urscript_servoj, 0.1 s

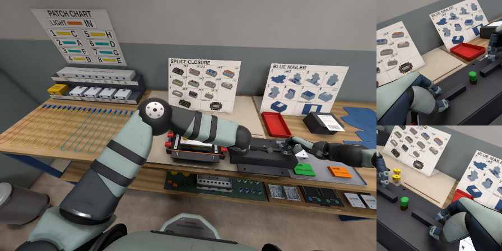R joints 147 93 38 106 52 -11 -62, 459 -380 88, 0 46 -89, 100 -1 -1, 4, tips 13 27 103, 14 50 104, 6 38 53, -8 36 47. L joints 109 -15 74 87 56 24 21, 458 -222 89, 0 -46 -89, -100 1 -1, 3, tips 12 -29 105, 13 -52 106, 5 -38 53, -8 -36 47. Torso joints 673. Base. Head 6 49. Camera 132 4 584, 65 7 -75, 10 -99 0
servoj([2.5603, 1.6201, 0.6620, 1.8513, 0.9058, -0.1855, -1.0830]) # right
rq_move(242) # right
set_thumb([0.013, 0.027, 0.103]) # right
set_index([0.014, 0.050, 0.104]) # right
set_middle([0.006, 0.038, 0.053]) # right
set_ring([-0.008, 0.036, 0.047]) # right
servoj([1.9012, -0.2610, 1.2992, 1.5226, 0.9791, 0.4167, 0.3706]) # left
rq_move(245) # left
set_thumb([0.012, -0.029, 0.105]) # left
set_index([0.013, -0.052, 0.106]) # left
set_middle([0.005, -0.038, 0.053]) # left
set_ring([-0.008, -0.036, 0.047]) # left
set_torso([0.673])
set_base([0.000, 0.000, 0.0000])
set_head([0.1031, 0.8514])

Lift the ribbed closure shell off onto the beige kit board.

servoj([2.5596, 1.6196, 0.6615, 1.8518, 0.9059, -0.1843, -1.0812]) # right
rq_move(239) # right
set_index([0.014, 0.051, 0.104]) # right
servoj([1.9012, -0.2623, 1.2992, 1.5210, 0.9789, 0.4155, 0.3699]) # left
rq_move(240) # left
set_thumb([0.012, -0.027, 0.105]) # left
set_index([0.013, -0.053, 0.105]) # left
set_base([0.000, 0.000, 0.0001])
